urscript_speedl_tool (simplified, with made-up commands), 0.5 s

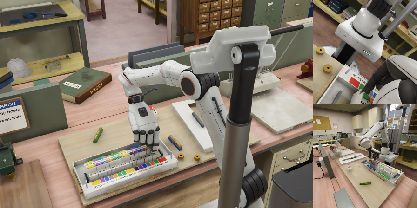R -53 912 1117, -1 100 -1, 42 -1 -91, 22, tips 21 37 176, 22 97 178, 9 64 89, -14 61 80, -31 59 73. Base. Camera 1009, -1 53 85, 100 3 0

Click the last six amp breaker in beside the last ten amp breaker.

speedl(in_tool([-0.001, -0.003, -0.035, 0.00, 0.00, 0.00]), a=5)
rq_move(241)
set_thumb([0.000, 0.000, 0.000])
set_index([0.000, 0.000, 0.000])
set_middle([0.000, 0.000, 0.000])
set_ring([0.000, 0.000, 0.000])
set_little([0.000, 0.000, 0.000])
set_base([0.000, 0.000, 0.000])
